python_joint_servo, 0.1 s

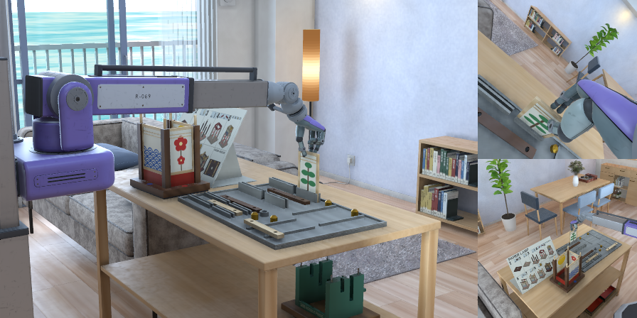R joints -6 86 252 -3 -49 4, 889 94 945, 0 0 -100, 100 4 0, 19, tips 15 31 122, 24 65 123, 6 65 123, -8 31 79, -18 32 70. Torso joints 696. Base. Camera -508 -1671 1399, 53 82 -21, 84 -54 -1
arm.servo_j([-0.101, 1.504, 0.252, -0.046, -0.857, 0.075])
arm.gripper.move(0.019)
arm.move_thumb(0.015, 0.031, 0.122)
arm.move_index(0.024, 0.065, 0.123)
arm.move_middle(0.006, 0.065, 0.123)
arm.move_ring(-0.008, 0.031, 0.079)
arm.move_little(-0.018, 0.032, 0.070)
torso.move(0.696)
base.move(0.000, 0.000, 0.000)

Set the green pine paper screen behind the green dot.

arm.gripper.move(0.011)
arm.move_thumb(0.015, 0.036, 0.122)
arm.move_index(0.024, 0.060, 0.122)
arm.move_middle(0.006, 0.059, 0.122)
arm.move_ring(-0.008, 0.031, 0.078)
arm.move_little(-0.017, 0.033, 0.070)
